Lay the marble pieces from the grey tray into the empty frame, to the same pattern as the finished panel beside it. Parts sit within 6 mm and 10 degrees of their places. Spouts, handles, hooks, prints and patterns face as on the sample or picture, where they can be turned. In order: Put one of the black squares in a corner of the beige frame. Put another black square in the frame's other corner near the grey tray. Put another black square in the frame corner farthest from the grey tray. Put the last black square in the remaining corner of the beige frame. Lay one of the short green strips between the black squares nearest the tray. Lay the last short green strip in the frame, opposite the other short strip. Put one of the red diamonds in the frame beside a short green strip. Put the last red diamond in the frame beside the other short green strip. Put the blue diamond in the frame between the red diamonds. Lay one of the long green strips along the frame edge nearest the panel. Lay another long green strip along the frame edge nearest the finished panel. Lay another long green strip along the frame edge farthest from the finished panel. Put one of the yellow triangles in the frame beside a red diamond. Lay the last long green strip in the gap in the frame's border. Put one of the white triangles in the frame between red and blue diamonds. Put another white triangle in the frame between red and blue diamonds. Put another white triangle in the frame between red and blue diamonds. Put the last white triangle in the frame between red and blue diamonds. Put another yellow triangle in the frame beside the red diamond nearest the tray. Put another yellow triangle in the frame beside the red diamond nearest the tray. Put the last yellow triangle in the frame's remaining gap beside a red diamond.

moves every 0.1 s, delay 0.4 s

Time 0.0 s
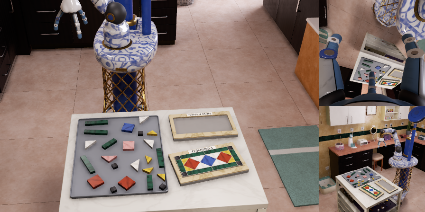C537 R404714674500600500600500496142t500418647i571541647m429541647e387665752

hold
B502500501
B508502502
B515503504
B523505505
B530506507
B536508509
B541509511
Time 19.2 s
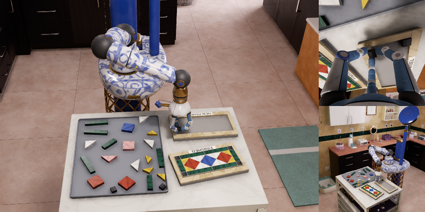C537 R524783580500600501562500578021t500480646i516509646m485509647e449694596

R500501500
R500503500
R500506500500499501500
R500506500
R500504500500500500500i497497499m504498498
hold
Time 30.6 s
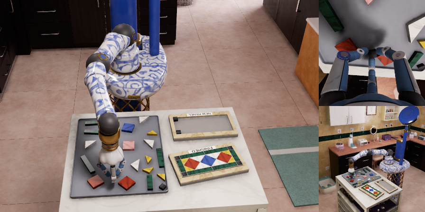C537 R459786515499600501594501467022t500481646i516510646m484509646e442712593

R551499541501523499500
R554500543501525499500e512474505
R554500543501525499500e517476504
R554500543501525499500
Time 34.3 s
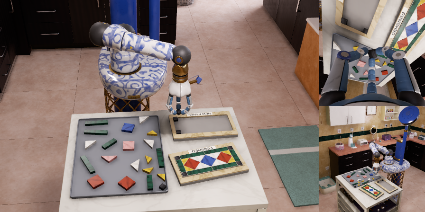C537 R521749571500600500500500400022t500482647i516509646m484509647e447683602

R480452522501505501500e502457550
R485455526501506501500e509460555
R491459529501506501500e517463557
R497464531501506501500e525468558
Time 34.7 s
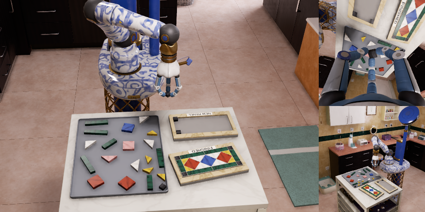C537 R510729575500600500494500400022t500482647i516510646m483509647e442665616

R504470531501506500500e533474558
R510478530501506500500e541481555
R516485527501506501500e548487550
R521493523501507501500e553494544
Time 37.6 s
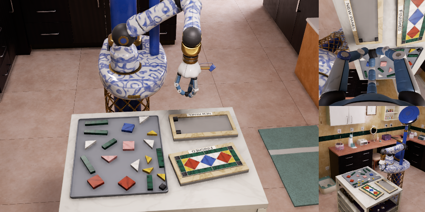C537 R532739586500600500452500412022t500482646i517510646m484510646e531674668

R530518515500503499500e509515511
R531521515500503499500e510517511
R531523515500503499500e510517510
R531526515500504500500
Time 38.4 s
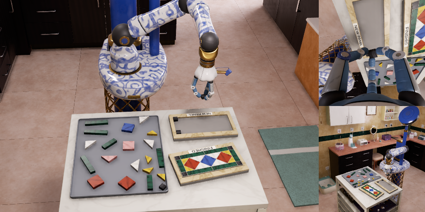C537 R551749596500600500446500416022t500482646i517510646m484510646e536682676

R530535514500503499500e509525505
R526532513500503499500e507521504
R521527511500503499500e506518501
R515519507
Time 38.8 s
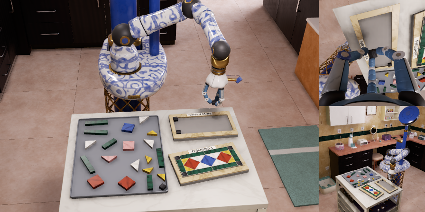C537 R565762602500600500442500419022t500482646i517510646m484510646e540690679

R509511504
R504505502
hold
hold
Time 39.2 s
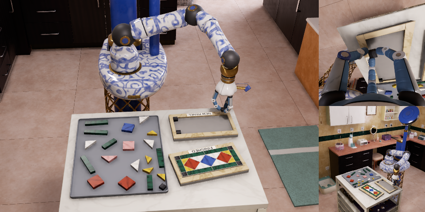C537 R576776608500600500438500422022t500482646i517510646m484510646e543700681

hold
hold
Rm502497499
hold
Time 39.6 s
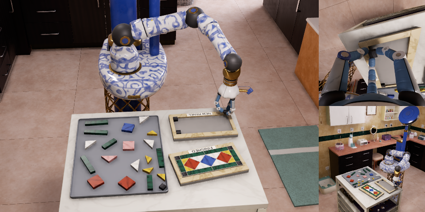C537 R579779609501600500438500422022t500482646i517510646m484510646e544702681

hold
R500505500500502500500
R500510500500504500500
R500510499
R499508499
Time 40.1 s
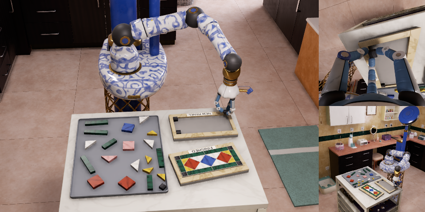C537 R579779609501600500438500422022t500482646i517510646m484509646e544701681

hold
hold
hold
Rt500502499i499499499m502499499
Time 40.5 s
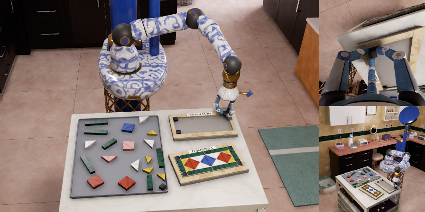C537 R579782608501600500435500424022t500482646i516510646m484509647e544703680

Rt500501500i499500500m501500500
Rt500499500i501500500m499500500
Rt500498500i502501500m498501500
Rt500498500m498501500
hold
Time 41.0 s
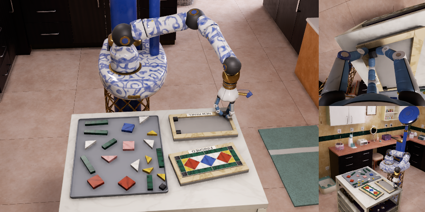C537 R579783608501600500435500424022t500482647i517510646m484509647e544703680

Rt500498500
hold
R501500502
R504500505
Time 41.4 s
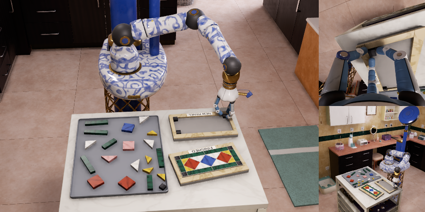C537 R579783608501600500435500424026t500480647i518511646m482511647e544703680

R504500505
hold
hold
hold
hold
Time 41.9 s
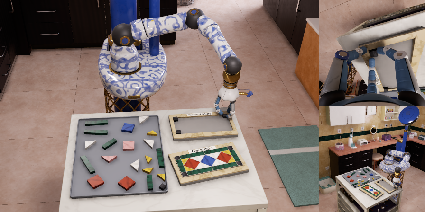C537 R580783610501600500435500424028t500478647i519511646m481511647e544703681

hold
R500493500t500496500i504502501m496502500
R499487499
R494485492499498500500i503502500e499495498
R489486483498496500500e499495494
R480486470497493500500e499493486
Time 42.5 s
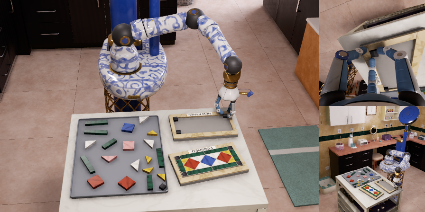C537 R580783610501600500435500424028t500478647i519511646m481511647e544703681

R472487459496490499500e499492478
R467489450496487499500e498493472
R464491445495486500500e497495466
R462493443494486500500e495495463
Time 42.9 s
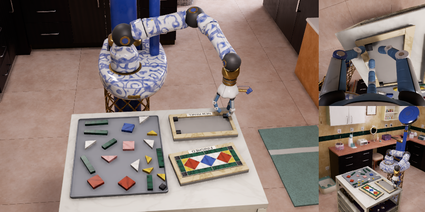C537 R577777605501600498438499421036t500474647i522513646m478513647e543701680

R462494443494486500500e493496462
R462495443494485501500e491497460
R462497443494485501500e489499459
R462499443494486501500e487502458
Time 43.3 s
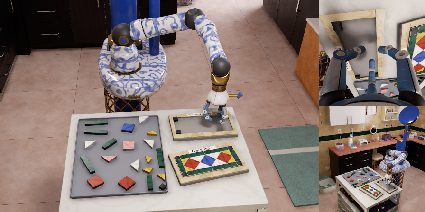C537 R565773586503600493452495413036t500474647i522513646m478513647e543698669

R462500443493486501500e485505457
R462501443493486501500e481505456
R462502444493486501500e478507456
R462503443493486502500e474509454
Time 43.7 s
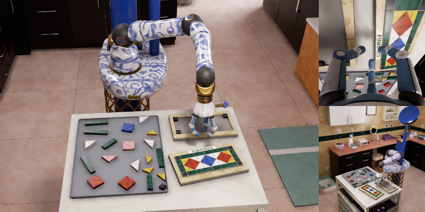C537 R546771559504599485474486404036t500474647i522513646m478513647e539697651

R462505443493486502500e470511455
R462507443493486502500e466515455
R463509445493487502500e463519457
R468510451494489502500e462520462
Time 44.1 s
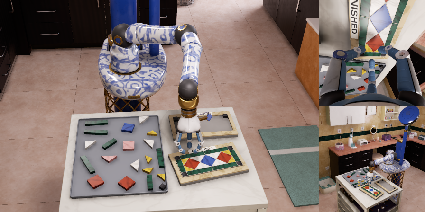C537 R530772534506597477495477403036t500474647i522513646m478513647e531699632

R474511460495490501500e464520469
R482512472496493501500
R489511483497496500500
R496508492498498500500
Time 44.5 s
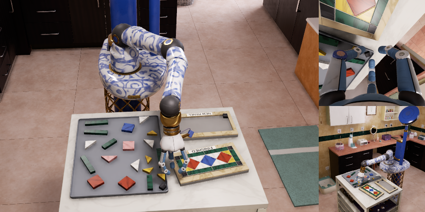C537 R516774513507595471513470405036t500474647i522513646m478513647e516705612

hold
R500501500
hold
hold
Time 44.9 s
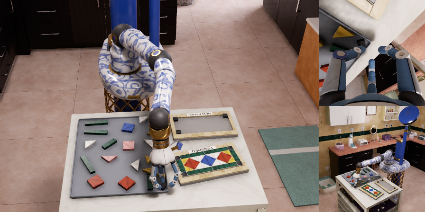C537 R507780500508594467524466409036t500474647i522513646m477513647e504713602

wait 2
R501505501
R502509501
R501508500
R501505500
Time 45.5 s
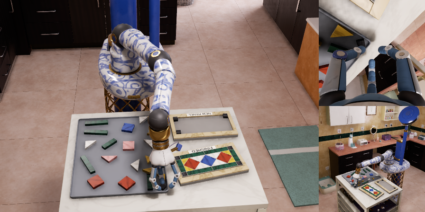C537 R507780499508594466524465409036t500474647i522513646m477513647e504713602

R502502502
R504501505
R508501509
R511501513
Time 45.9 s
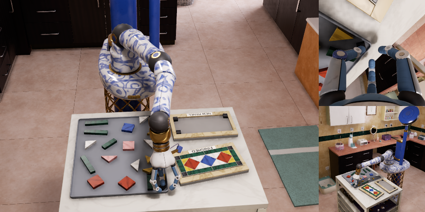C537 R507783500508594466524465409036t500474647i522513646m477513647e504715602

R514500517t500498501
R517500520t500497501
R519500522
R519499522t500500499
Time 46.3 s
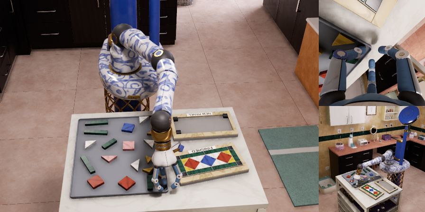C537 R510783502508594466524465409035t500476646i522513646m477513647e507714604

R518499522t500501500e521495520
R517500521
R517500519
R516500516t500497501
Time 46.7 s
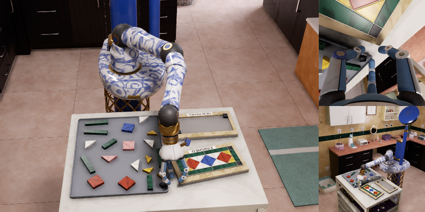C537 R516784510509594466524465409036t500473647i522513646m477513647e516710611

R511500511t500496501
R507500507t500496501
R503500504t500496501
hold
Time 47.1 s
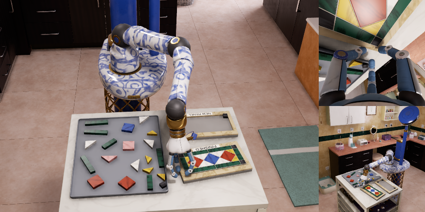C537 R523783518508594466524465409034t500477646i522513646m477513647e523707619

Rt500495501
hold
Ri500499500
R501497500
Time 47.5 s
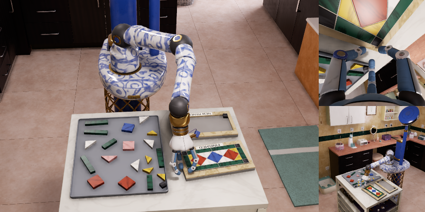C537 R526783521508594466524465409035t500476646i522513646m477513647e526706622

R501493500501499500500
R501493502503497502500t500498501
R500496503506493504500
R499500505511488506500t500502500
R498502506515484507500t500503500
R498503507516483507500t500503499
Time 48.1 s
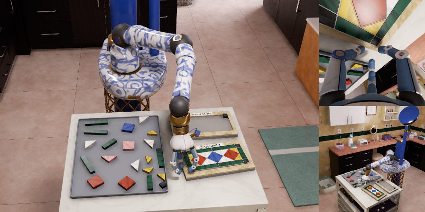C537 R526782522509594466524465409037t500473647i522513646m477513647e526705622

R498503506515484506500
R499502505511488504500
R499503503507492502500m501500500
R500502502
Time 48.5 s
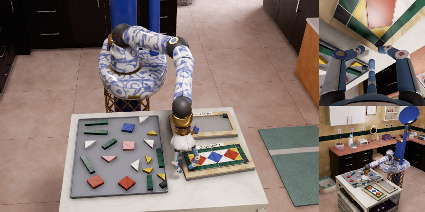C537 R526781524505598482541481411036t500473647i522512646m477513647e521707616

R500502500
R500502500
hold
Ri501500501
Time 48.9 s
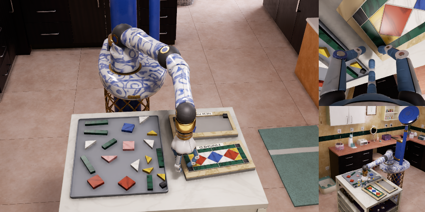C537 R525783527499600498557499418035t500475646i522512646m478513647e512712608

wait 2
R493495492497504499500i502501502m499500500
R486489482494508498500
R478486470490513496500t500499500i500501500e491495494
R472488461487516495500e488498493
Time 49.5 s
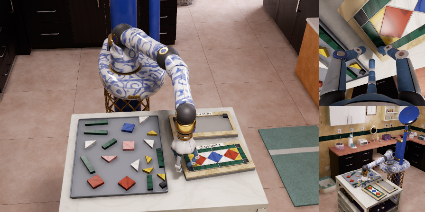C537 R526783527500600499558499419034t500475646i521512646m478513647e512713607

R470494458486517494500i499500499
R473500462487516493500
R480505472490512494500
R487507483493507497500
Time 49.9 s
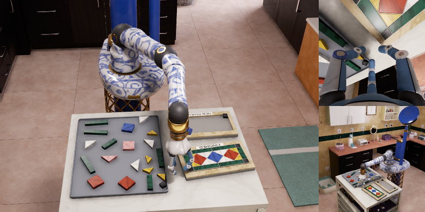C537 R519779517503599489546488412036t500474646i523513647m478513647e510711606

R494506492496503499500
R498503497
hold
hold
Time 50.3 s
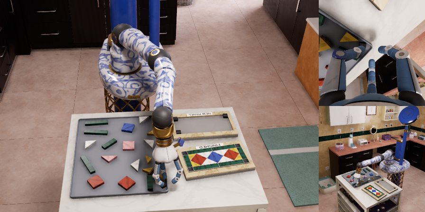C537 R509779503507596472526471408036t500474646i522513647m477513647e503712602

hold
hold
hold
R500505500
R500509500
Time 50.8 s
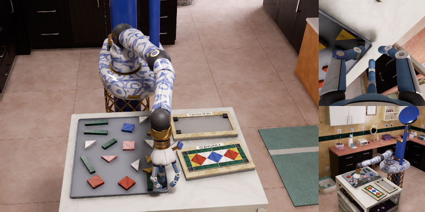C537 R508780502507595470525469408036t500474646i522513647m477513647e503713601

R500509500
R500505501
R498502504
R495501508
R490500513t500499501
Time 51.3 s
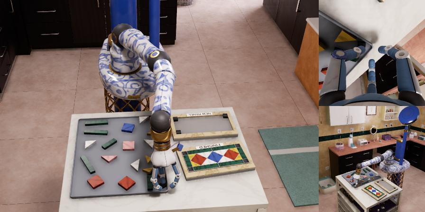C537 R508783502507595470525469408036t500474646i522513647m477513647e503714601

R488500518e517486513
R486500520t500498501e517487514
R486500520t500497501e514487513
R488500516e510490510
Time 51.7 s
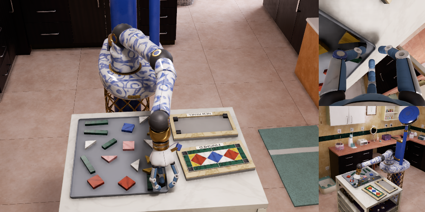C537 R507784504508595470525469408035t500476646i522513647m477513647e505713603

R493501511
R496501505t500497502
hold
Rt500496502
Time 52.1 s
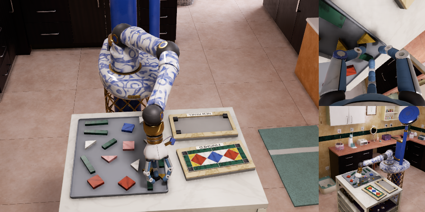C537 R501783511508595470525469408035t500475646i522513647m477513647e512706608

hold
R500500500
R500496500
R500492500t500496501
R500493501504499501500t500499500
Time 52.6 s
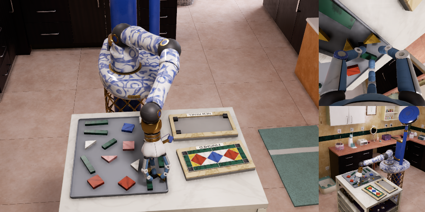C537 R499783514508595470525469408035t500476647i522513647m477513647e513705610

R500497504510498503500t500502499
R499502507516496505500t500503499
R498504510519496505500
R497504509515497504500
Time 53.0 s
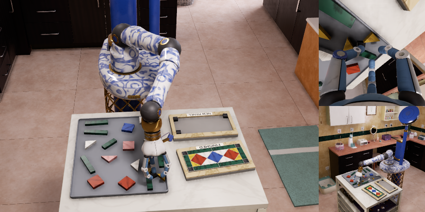C537 R499781514507595471525470408038t500472648i522513647m477513647e513704610

R498503505510498503500
R500503503
R500502501502499500500
R500501501
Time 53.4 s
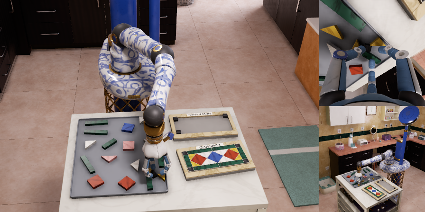C537 R499782518501600493531493405036t500474647i522513647m477513647e506708604

hold
hold
hold
hold
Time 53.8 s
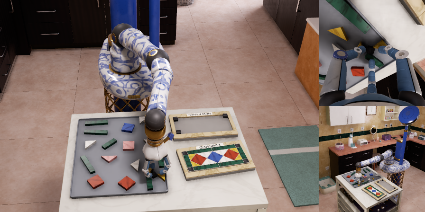C537 R499783519499600499532500405036t500474647i522513647m477513647e502712601

R499506500500499500500
R499512501500497500500
R500512501
R500510501500499500500
hold
R501510500t500498501i501500501m500500501
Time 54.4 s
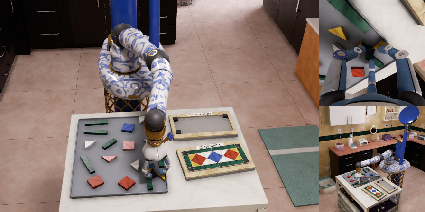C537 R498784520500600500533500406036t500474647i522513647m477513647e501712601

hold
Rt500497501
R500509500t500496501i502500501
R500501500
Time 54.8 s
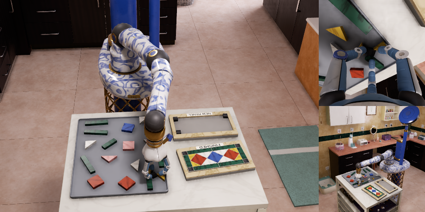C537 R498785520499600499535499406034t500476646i521513646m478513646e502712601

R500492500e502497503
R501489498498502499500t500497501i502501501
R502489494495504498500t500501500i500501500
R502493490492507498500
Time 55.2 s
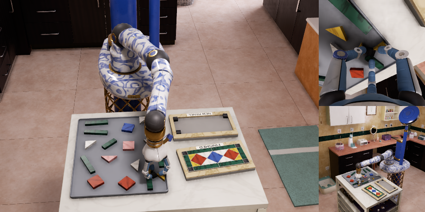C537 R498786520499600499535499406034t500476646i521513646m478513646e502713601

R502495488491508497500i499500500
R501497490492507498500
R501499493495505499500
R500501497
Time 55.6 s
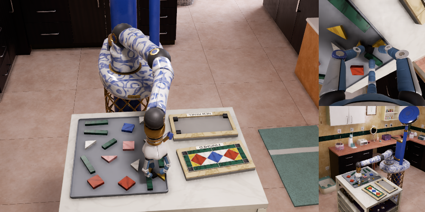C537 R499782519501600496533496406038t500472647i523513647m478513647e503711602

R500502499
hold
hold
hold
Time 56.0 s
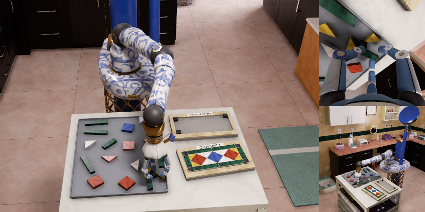C537 R499781514503599485523485404036t500474647i522513647m478513647e506709604

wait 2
R500505500
R500509500
R500508500
R499505500
R496502499
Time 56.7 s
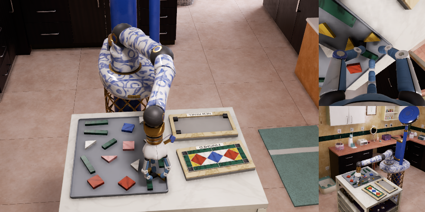C537 R499781514503599485523485404036t500474647i522513647m478513647e506709604

R492502498
R485501496
R479501494
R477501493t500498501
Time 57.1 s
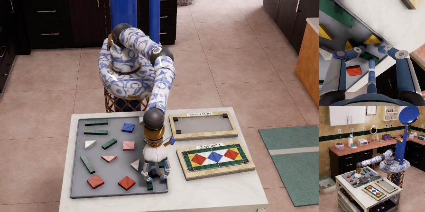C537 R499784514503599485523485404036t500474647i522513647m478513647e505710603

R478501493e487504493
R482501494e490504496
R488501496t500498501e494503498
R493501498t500497501
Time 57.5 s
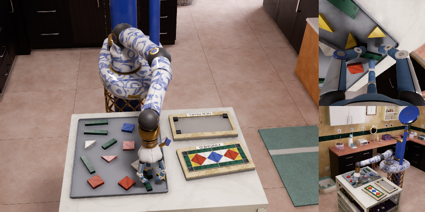C537 R494784512503599485522485404035t500475646i522513647m478513647e502710601

hold
hold
hold
R500496501t500499501i499499500m501499500
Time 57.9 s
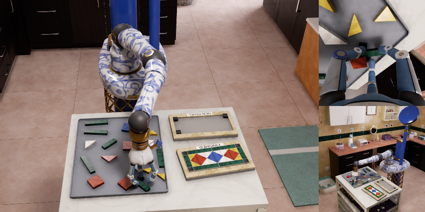C537 R487784510503599485522485404035t500475646i522513647m478513647e498712599

R500492501500501499500
R500492501501506499500t500501500
R500495502502512499500
R499498504504521498500t500502499
R498499507505529498500
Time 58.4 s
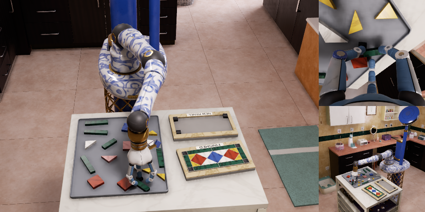C537 R485784510503599485522485404036t500473647i522513647m478513647e497711599

R497501508506535498500
R498501508507538498500e495509497
R497502508506535499500
R498503507505529500500
